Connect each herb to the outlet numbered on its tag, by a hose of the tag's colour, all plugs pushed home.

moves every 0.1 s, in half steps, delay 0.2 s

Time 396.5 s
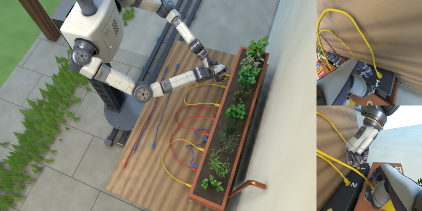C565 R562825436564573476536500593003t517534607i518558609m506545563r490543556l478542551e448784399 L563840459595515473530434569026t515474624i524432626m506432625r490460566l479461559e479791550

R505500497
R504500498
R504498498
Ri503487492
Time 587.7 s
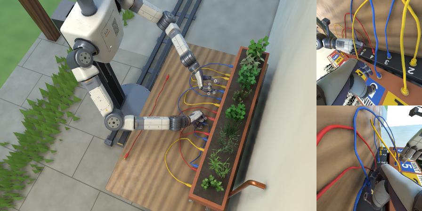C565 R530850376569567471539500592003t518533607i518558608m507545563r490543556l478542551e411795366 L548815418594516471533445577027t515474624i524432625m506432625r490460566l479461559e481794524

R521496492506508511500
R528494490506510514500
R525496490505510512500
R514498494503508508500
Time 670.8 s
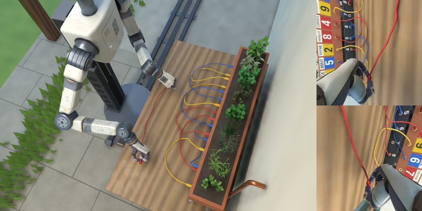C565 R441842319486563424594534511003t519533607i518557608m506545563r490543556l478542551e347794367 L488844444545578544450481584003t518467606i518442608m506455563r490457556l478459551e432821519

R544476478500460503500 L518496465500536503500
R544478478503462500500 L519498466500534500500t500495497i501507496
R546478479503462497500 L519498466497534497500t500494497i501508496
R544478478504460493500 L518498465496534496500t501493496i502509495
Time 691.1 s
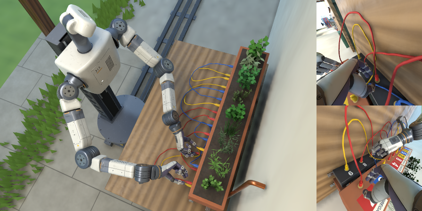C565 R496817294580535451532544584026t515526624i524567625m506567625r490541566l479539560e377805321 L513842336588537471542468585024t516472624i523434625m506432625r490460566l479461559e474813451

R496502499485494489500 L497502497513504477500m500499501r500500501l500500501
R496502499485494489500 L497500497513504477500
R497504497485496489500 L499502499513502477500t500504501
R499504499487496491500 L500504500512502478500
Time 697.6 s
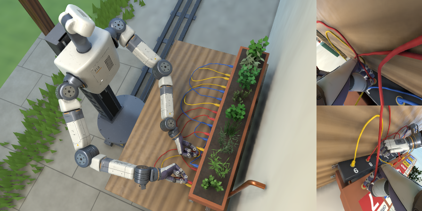C565 R498822291586516452533555577000t515547622i523550625m504545623r490542556l478541551e375811323 L516848334594516470533446577000t516457624i525443626m506452623r490458562l478460556e474808445

L522514506
L523512507
L523510510
L523510510
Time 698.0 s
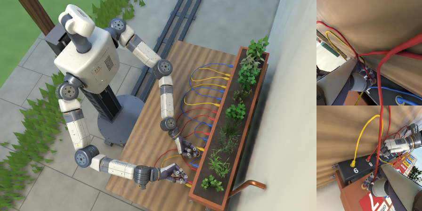C565 R498823291586516452533555577000t515547622i523550625m504545623r490542556l478541551e375811323 L516848335594516470534446577000t516457624i525442626m506451623r490458562l478460556e474808446

L523508510
L523506510
hold
hold
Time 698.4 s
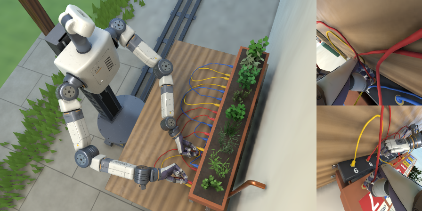C565 R498823291586516452533554577000t515548622i523550625m504545623r490542556l478541551e375811323 L516847335594516470534446577000t516455623i525441626m506450623r490458562l478460556e475807446

L527508506
L530508503
L533510502
L535510499
L537510504
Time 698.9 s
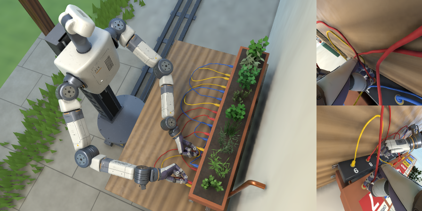C565 R498823291586515452533555577000t515548622i523550625m504545623r490542556l478541551e375811323 L516848335594516470534446577000t516455623i525441626m506450623r490458562l478460556e475807446

L537508506
L539506505
L536504502
L534506498
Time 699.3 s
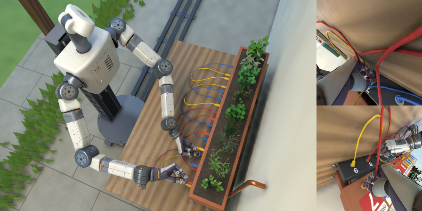C565 R498822291586515452533555577000t515548622i523550625m504545623r490542556l478541551e375811323 L516848335594516469535446577000t516456623i525442626m506451623r490458562l478460556e475807446

L532510497
L533512500
L534514504
L534512504
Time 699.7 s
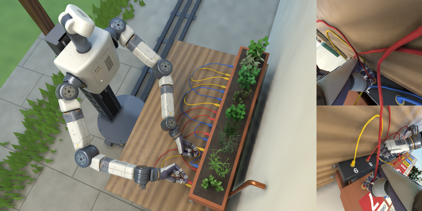C565 R498822291586515452533555577000t515548622i523550625m504545623r490542556l478541551e375811323 L516848334594517470534446577000t516457624i525442626m506451622r490458562l478460556e474807445

L534510504
hold
L534510504
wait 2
R499506504 L524508503
R488506511t503515493 L514506502
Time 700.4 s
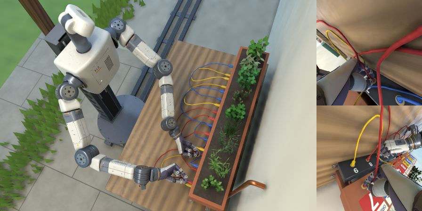C565 R498822291586515452533555577000t515548622i523550625m504545623r490542556l478541551e375811323 L516848334594516470534446577000t516457624i525442626m506451623r490458562l478460556e474807445

R484506512t502507497i499496498m502500499r500499502l500499501 L510504501t499501500i498502499m501494502r500501501l501500501
R485504511t501491501i501508500m501511502r500498506l501499503 L506504500t499510500i499496499m501487502r500501503l500500502
R492504509t500480502i501515500m501519502r500497506l501498507 L504504501t499516501i499492500m501482503r500502503
R497504506t499477502i500516500m501521502r500499507l501499505 Lt499515501i499492500m501482503r500501503l500500502
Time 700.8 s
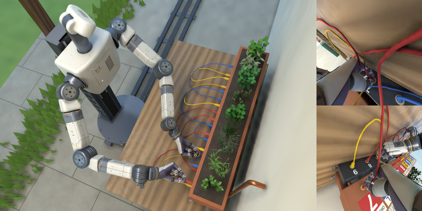C565 R495823293586516452533555577000t515547622i524551625m505547623r490542557l478541551e372811323 L516847335594516471533446577000t516457624i525441626m506450623r490459562l479460556e474807445

R500504503t499484502i499511500 Li499493500m501483504r500500502
R500506500t500494501m501505501r500501503l500500502 Li499496499m500488502
R501504501t500499500 Li500499500m500492501l500501501
R500504500t500501500l500500502 L497498500i500501500
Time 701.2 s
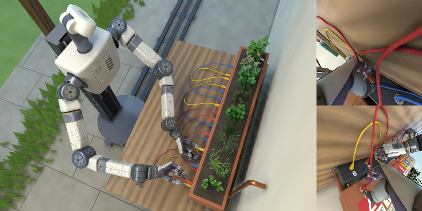C565 R494824294586516452533555577028t515525624i524568625m506568625r490540565l479539557e370812323 L517848335594516471533446577027t515473624i524431625m506431625r490460566l478460559e474807445

L487490502
R500504500r500500501 L478478504m501499501l501500500
L472466504i500501500m501501500
L473460506m500505499
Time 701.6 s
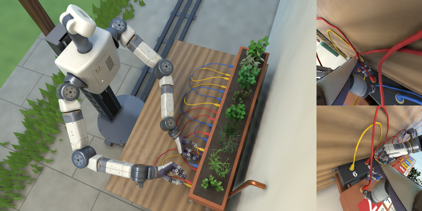C565 R494824294586516452533555577027t515526624i523568625m506568626r490541566l479539559e370812323 L515846335594516471533446577029t515474625i524432625m506426626r490460566l478461559e475807446

L485474505m499505499
hold
Lm500502500
hold
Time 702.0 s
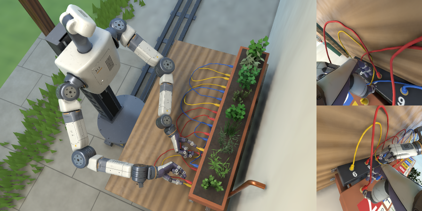C565 R494824294586516452533555577027t515526624i523568625m506568626r490540566l479539559e370812323 L511840336594516471533446577027t515474625i524433625m506432625r490460566l479461559e477806448

hold
R503500500
R508500500
R513500498
R513498498t500505500i500496500m500494500 L500500500
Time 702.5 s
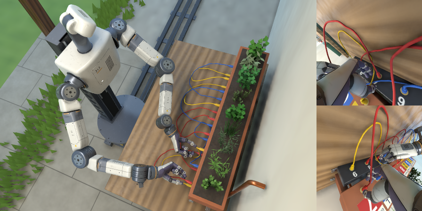C565 R494824294586516452533555577027t515526624i523568625m506568626r490540566l479539559e370812323 L511840336594516471533446577026t515474625i524433625m506432625r490460566l479461559e477806448

R511498497
Rt500505500i500496500m500494500
R503500500t500505500i500496500m500494500
Rt500504500i500496500m500494500
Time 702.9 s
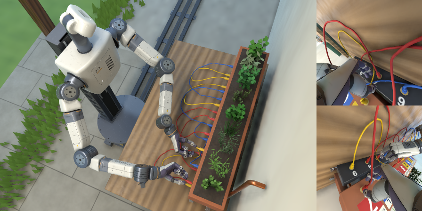C565 R497824293586516452533555577020t515530625i523565625m506563626r490540566l479539559e373812323 L511840336594516471533446577026t515474625i524433625m506432625r490460566l479461559e477806448

Rt500505500i500496500m500494499
Rt500505500i500495500m500494499
Rt500505500i500495500m500494500
Rt500501500i500495500m499500500
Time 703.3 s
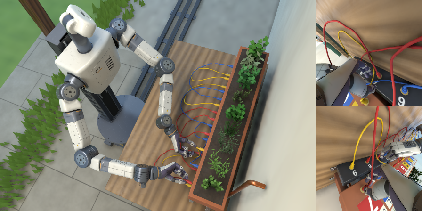C565 R497824293586516452533555577007t515536625i523560625m506555625r490540566l479539559e373812323 L511840336594516471533446577026t515474625i524433625m506432625r490460566l479461559e477806448

R501500499t500500499i500495500m500501499
R503500497i500495500m500501499
R505500497t500502500i500498500m500499500
R507498495t500509498i499497498m500496499r500500499
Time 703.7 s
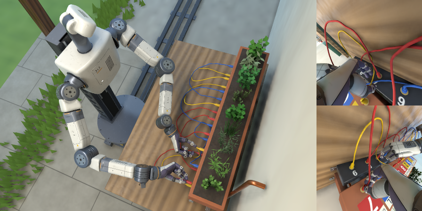C565 R497824293586516452533555577003t515537624i524554626m506554625r490540566l479539559e373812323 L511840336594516471533446577026t515474625i524433625m506432625r490460566l479461559e477806448

R507498495t501512497i499496498m500495498r500500497l500500497
R508498494t501509497i499497498
Rt500509497i499496498r500500497
Rt500510497i499495498m499493497r500500497l501501498 L501502499
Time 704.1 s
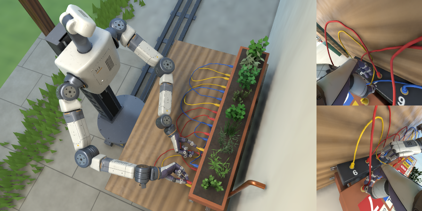C565 R498824293586516452533554577001t516539624i524554625m507555626r490541564l479539558e374811324 L511840336594516471533446577026t515474625i524433625m506432625r490460566l479461559e477806448

Rt500511496i498494498l501501498
Rt501512496m499492496r500500497l500501498
Rt501513495i498493497m500492496r499501498l500500498
Rt501514495m500491496
R508500494t501515495i498492497r500501499l500500499
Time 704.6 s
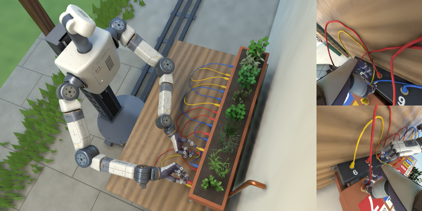C565 R498824293586516452533554577000t516540624i524554625m506555626r490541560l479541554e375811324 L511840336594516471533446577026t515474625i524433625m506432625r490460566l479461559e477806448

R508500491t501516494m499490495r500501499
R509498490t501517494i498491497r500501498
Rt501518493i498490496m499489494l500501499
R511500491
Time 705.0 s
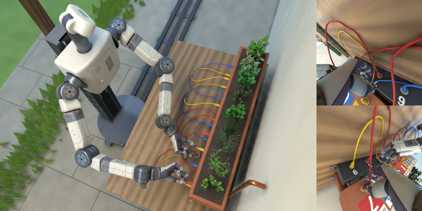C565 R498824293587516452532554577000t516540624i524555625m506555626r490542559l478541553e375811324 L511840336594516471533446577026t515474625i524433625m506432625r490460566l479461559e477806448

Rt501519492i496489496m499488494
hold
Rt501516493i496489496m500491496r500501499
hold
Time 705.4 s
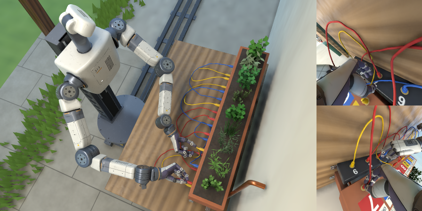C565 R498823292586516452533554577000t516543623i525556626m505549623r490542558l478541552e375811324 L511840336594516471533446577026t515474625i524433625m506432625r490460566l479461559e477806448

hold
R514502494t501517493i497487495
R518502489
R522504487t501519492i497486495m500495498l500500499
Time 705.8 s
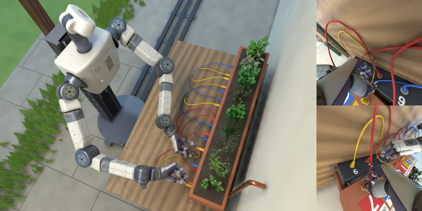C565 R498823292586516452532555577000t516543623i524556626m506548623r490543557l478542552e375811323 L511840336594516471533446577026t515474625i524433625m506432625r490460566l479461559e477806448

R526504486
R527504484t501517493i496487495r500500499
R526506483t500511496i496489496m500498499
R527504484t499505498i497492497m500501500r500499501l501500501
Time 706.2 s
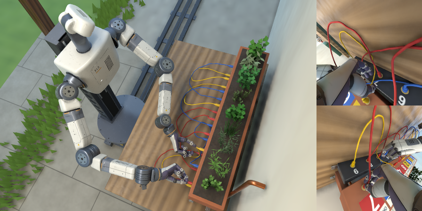C565 R499823291586516452532555577000t517544623i526556626m506547623r490543557l478541551e377811324 L510839336594516471533446577026t515474625i524433625m506432625r490460566l479461559e477806447

R529502488t499503499i497493498m500502501r500499503l501499502
R529504491r500499504l501499503
R529508491
hold
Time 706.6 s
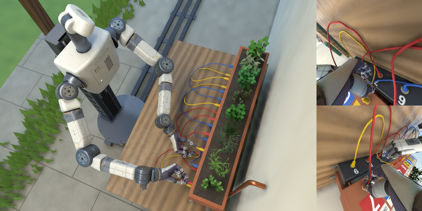C565 R499823291586517452532555577000t517543623i525557626m506548622r490542558l479541553e377811324 L510839336594516471533446577026t515474625i524433625m506433625r490460566l479461559e477806448

R529506488r500499501l500499502
R528504487
hold
hold
R521504492
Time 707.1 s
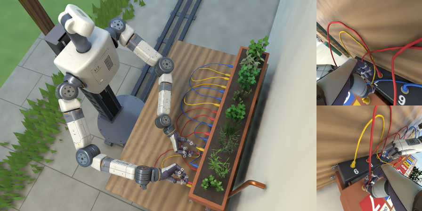C565 R499824291586517452532555577000t517543623i525557627m506547622r490541561l478539556e377811324 L510839336594516471533446577026t515474625i524433625m506432625r490460566l479461559e477806448

R511502497
R504502498
R499500501l501501499
R497498500
R499496499t499506498i498492497r500501498l500501498
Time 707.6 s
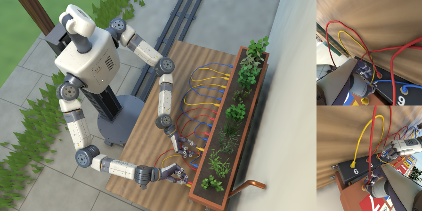C565 R498824292586516452533555577000t517542623i525557627m506548623r490541561l478539556e375811323 L511840336594516471533446577026t515474625i524433625m506432625r490460566l479461559e477806448

R498494496t499505499
R498494496t499504499i498493498r500501498l500501498
Ri498493498r499501498
hold
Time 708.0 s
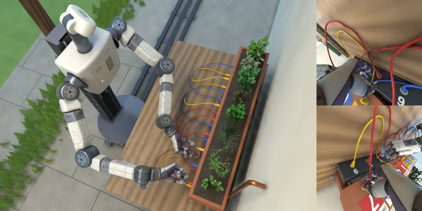C565 R498823292586516452533555577000t516543623i525557627m506549623r490542560l478541554e375811323 L511840336594516471533446577026t515474625i524433625m506432625r490460566l479461559e477806448

hold
R504500498t500508497i497491497m500498500
R505500497t500511496i497489496m500497499l500500499
R510500495t500513495i497489496m500496498r500500499
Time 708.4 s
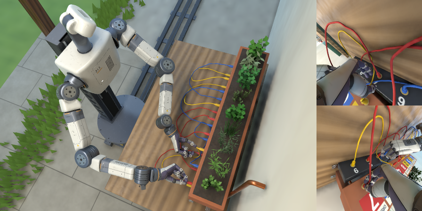C565 R498823291586516452533555577000t516542624i525556627m506549623r490542558l478541553e375811323 L511840336594516471533446577026t515474625i524433625m506432625r490460566l479461559e477806448

R512500495t500515494i496488495m500495497r500501498l500500499
R514502494t501517493i496487495
R517502493m500495497
hold
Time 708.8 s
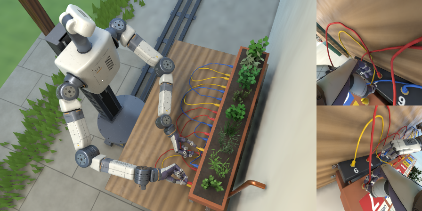C565 R498823291586517452532555577000t517543624i525556626m506548623r490543556l478541552e375811323 L511840336594516471533446577026t515474625i524433625m506432625r490460566l479461559e477806448

R517500493l500500499
hold
Rt499513495i496489496m499497499
Rt499507497i497492497m500500501r500499501l501500501
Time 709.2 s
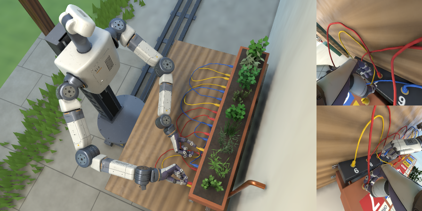C565 R498823291586517452532555577000t517543624i526556626m506547622r490543556l478541551e376811323 L510840336594516471533446577026t515474625i524433625m506432625r490460566l479461559e477806448

R517500496t499504498m500501501r500499503l501499503
R517498499
R518498500i497493498r500499503l501499503
hold
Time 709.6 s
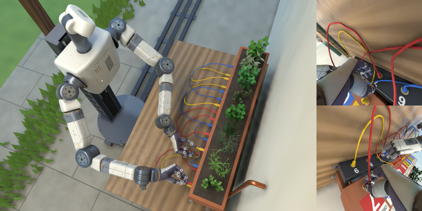C565 R498823291586517452532555577000t517542623i526556626m506547623r490542558l478541553e376811323 L511840336594516471533446577026t515474625i524433625m506433625r490460566l479461559e477806448

R517496499
R517494496
R515492495
R515492492
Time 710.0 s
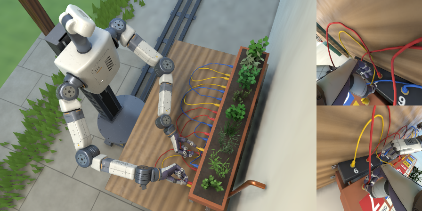C565 R498823291586517452532555577000t517542623i526556626m506547623r490541560l479540555e376811323 L510840336594516471533446577026t515474625i524433625m506432625r490460566l479461559e477806448

R515492492
R514492491
Rt499507498i497492497r500500501
Rt499505499
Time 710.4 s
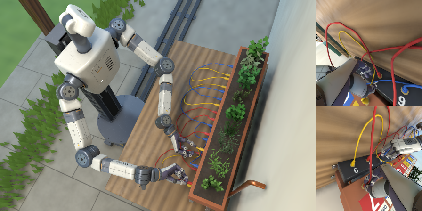C565 R498822291586517452532555578000t517542623i526556626m506548623r490541560l479540555e376810323 L511840336594516471533446577026t515474625i524433625m506432625r490460566l479461559e477806448

hold
Ri497492498l500500501
hold
hold
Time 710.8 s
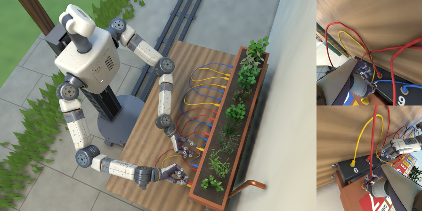C565 R498822291586517452532555578000t517543624i526557626m506548623r490541561l479540555e376810323 L511840336594516471533446577026t515474625i524433625m506432625r490460566l479461559e477806448

R515496492
R518500492
R521502489
R523504489
R522504487
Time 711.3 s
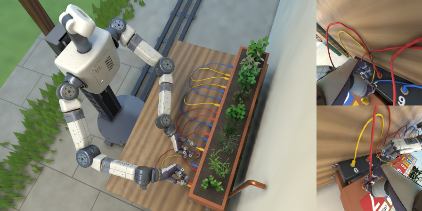C565 R499823291586517453532555578000t517543624i526556627m506548623r490542561l478540556e377810324 L511840336594516471533446577026t515474625i524433625m506432625r490460566l479461559e477806448

R522504485
hold
R523500486
R523502489
R525506490
